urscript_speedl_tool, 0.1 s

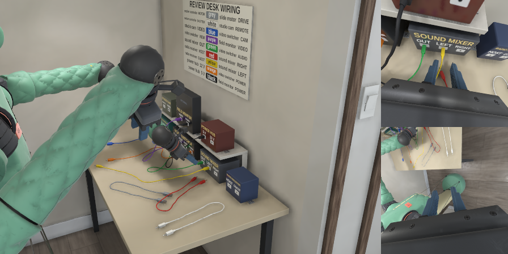R -129 344 811, -15 85 50, 51 50 -70, 30. L 3 788 1483, 65 71 26, 37 0 -93, 29. Base. Camera 890, -1 39 92, 100 1 0

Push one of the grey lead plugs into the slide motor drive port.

speedl(in_tool([0.000, 0.000, 0.000, 0.00, 0.00, 0.00]), a=5) # right
rq_move(186) # right
speedl(in_tool([-0.141, 0.062, -0.188, -0.59, -0.15, 0.63]), a=5) # left
rq_move(188) # left
set_base([0.000, 0.000, 0.00])
